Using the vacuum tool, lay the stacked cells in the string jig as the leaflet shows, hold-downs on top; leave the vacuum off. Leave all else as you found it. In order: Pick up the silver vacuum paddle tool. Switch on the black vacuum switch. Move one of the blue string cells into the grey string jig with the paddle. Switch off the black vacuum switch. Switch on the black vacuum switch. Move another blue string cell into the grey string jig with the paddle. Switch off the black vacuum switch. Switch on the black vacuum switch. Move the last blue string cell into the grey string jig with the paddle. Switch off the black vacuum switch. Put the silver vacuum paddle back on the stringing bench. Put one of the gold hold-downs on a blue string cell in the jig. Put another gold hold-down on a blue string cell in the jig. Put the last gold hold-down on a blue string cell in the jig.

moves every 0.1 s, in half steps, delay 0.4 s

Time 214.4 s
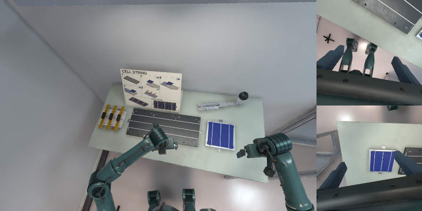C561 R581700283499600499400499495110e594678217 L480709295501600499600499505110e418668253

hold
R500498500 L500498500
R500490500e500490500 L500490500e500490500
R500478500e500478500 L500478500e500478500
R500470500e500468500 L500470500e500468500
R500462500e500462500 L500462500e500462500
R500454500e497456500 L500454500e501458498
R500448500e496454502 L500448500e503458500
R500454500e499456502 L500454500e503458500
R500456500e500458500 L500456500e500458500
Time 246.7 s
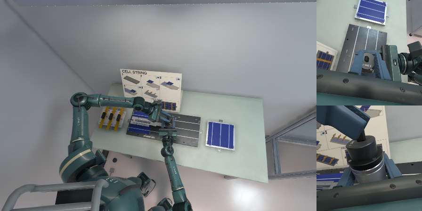C561 R482743350504514599600500496056e498734223 L485725342568572484478499402024e375668349

L500478503
R501498498 L503456510
R510496490500502500500 L503444512e501478498
R523494477502506501500 L501444508
R536492462500512503500 L502448504
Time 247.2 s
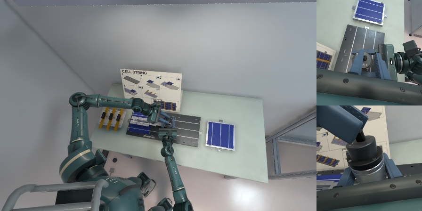C561 R482741350504514599600500496056e499734222 L485724339568572485478500402024e374668349

R549490449500516500500 L500456503
R563490435500520500500 L500466503
R575490421500526500500e505518428 L500476503
R580490415500530500500e491520426
R578492414502534501500e483518429 L500496500
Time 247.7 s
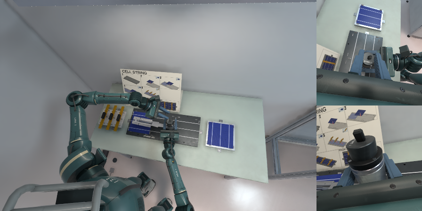C561 R487740345509514599600501491056e502735218 L485710342568572484478499402024e373663348

R574496413502538501500e476518436
R568498418500538500500
R564500420500538500500
R560500422502540501500
R555500424502540501500
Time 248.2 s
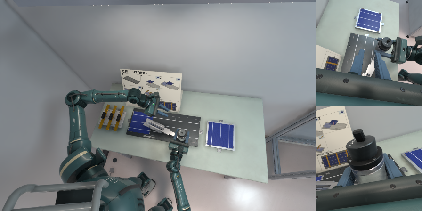C561 R506738324533515593594500467056e502739199 L486704342568572484478499402024e373662348

R550498428500540500500
R547498432500540500500
R543500437502538501500
R539500442502538501500
R537498445500540500500
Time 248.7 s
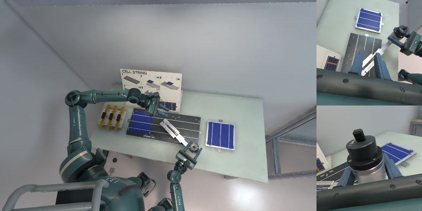C561 R523738303564515576577500436056e495743187 L486704342568572484478499402024e373662348

R536500450500540500500
R535500454503538500500
R533500460503538500500
R535500464500538500500
R548506474500536500500
